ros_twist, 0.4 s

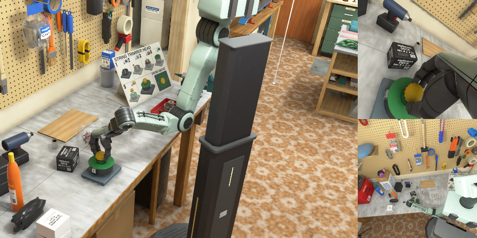R 125 499 109, 0 0 -100, 99 15 0, 40, tips 19 25 148, 31 84 149, 9 85 150, -14 51 68. Base. Camera -1136 1157 1128, 66 -56 -50, -60 -80 10

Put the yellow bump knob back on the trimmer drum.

twist: {linear: {x: 0.000, y: -0.002, z: 0.001}, angular: {x: 0.00, y: -0.02, z: 0.07}}
gripper: {position: 0.041}
thumb: {thumb_x: -0.003, thumb_y: -0.036, thumb_z: 0.006}
index: {index_x: 0.002, index_y: 0.016, index_z: 0.002}
middle: {middle_x: 0.000, middle_y: 0.013, middle_z: 0.003}
ring: {ring_x: 0.000, ring_y: 0.000, ring_z: 0.000}
cmd_vel: {linear: {x: 0.000, y: 0.000}, angular: {z: 0.000}}
